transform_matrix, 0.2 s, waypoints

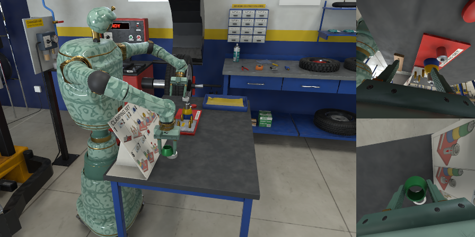R 525 -321 84, 0 -1 -100, -99 -11 0, 55. L 417 328 123, 1 -58 -82, 100 1 0, 82. Base. Camera 817 -1324 723, -21 88 -41, 97 23 -1
right matrix: 0.111 -0.994 0.000 0.525 -0.994 -0.111 -0.011 -0.321 0.011 0.002 -1.000 0.084; gripper: 0.055
left matrix: -0.008 1.000 0.007 0.417 0.817 0.011 -0.577 0.328 -0.577 0.001 -0.817 0.123; gripper: 0.082
base: 0.000 0.000 0.000

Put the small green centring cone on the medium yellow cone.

right matrix: 0.111 -0.994 -0.003 0.521 -0.994 -0.111 -0.012 -0.290 0.012 0.004 -1.000 0.117; gripper: 0.045
left matrix: -0.008 1.000 0.006 0.417 0.817 0.010 -0.577 0.329 -0.577 0.000 -0.817 0.123
